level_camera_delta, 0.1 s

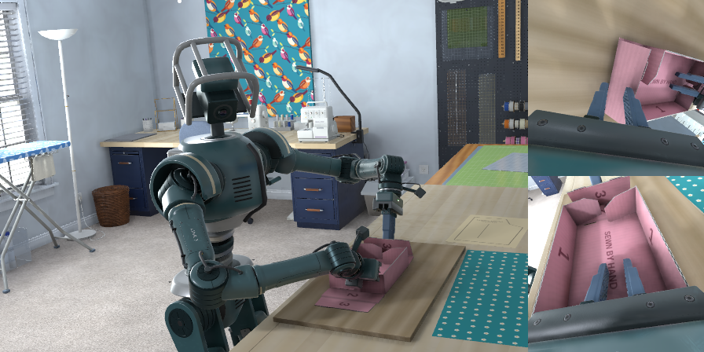R 217 610 1546, 41 52 75, 88 -2 -47, 24. L 305 575 1735, -15 89 -42, -42 -45 -79, 25. Base. Camera 639, -2 21 98, 100 8 0

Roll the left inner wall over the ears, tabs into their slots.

R498516501502500502499 L495489483493495492507 B500500500
